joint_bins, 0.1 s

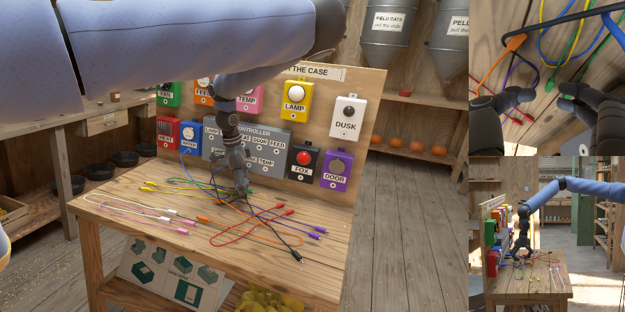R joints 103 28 -122 96 -72 -5 123, 838 -226 33, 15 -22 -96, 83 55 1, 35, tips 0 -29 158, 15 28 160, -15 28 160. Torso joints 720. Base. Camera -7 -684 542, 80 48 -37, 54 -84 8

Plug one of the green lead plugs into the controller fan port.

128 128 128 128 128 128 128 58 128 128 128 128 128 128 128 128 128 128 128 128 128
